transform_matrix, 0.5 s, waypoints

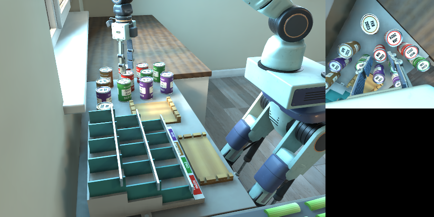R 528 -322 894, 0 1 -100, -58 -82 -1, 55. Base. Camera 635 792 1299, -20 -85 -48, -97 23 0
matrix: 0.817 -0.577 -0.001 0.528 -0.577 -0.816 0.012 -0.322 -0.008 -0.009 -1.000 0.894; gripper: 0.055
base: 0.000 0.000 0.000

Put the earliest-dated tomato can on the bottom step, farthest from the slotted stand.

matrix: 0.817 -0.577 0.000 0.528 -0.577 -0.817 0.010 -0.322 -0.006 -0.008 -1.000 0.866; gripper: 0.072
